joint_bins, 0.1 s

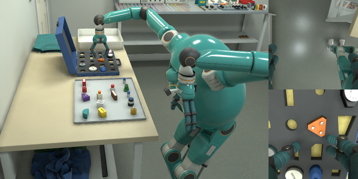R joints 68 109 -58 87 -72 80 2, 417 -584 76, 0 -1 -100, -100 7 0, 47, tips 0 -32 146, 12 32 147, -12 31 147. L joints 73 128 -39 120 -57 90 -67, 325 425 212, 1 0 -100, 0 -100 0, 126, tips 0 75 145, 12 -74 147, -12 -74 147. Torso joints 419. Base. Camera 812 1285 827, -29 -84 -46, -95 31 4

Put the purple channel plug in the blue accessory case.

132 121 134 136 122 134 108 96 128 128 128 128 128 128 128 128 128 128 128 128 128 128 128 128 255 128 128 128 128 128 128 128 128 128 128 128 128 128
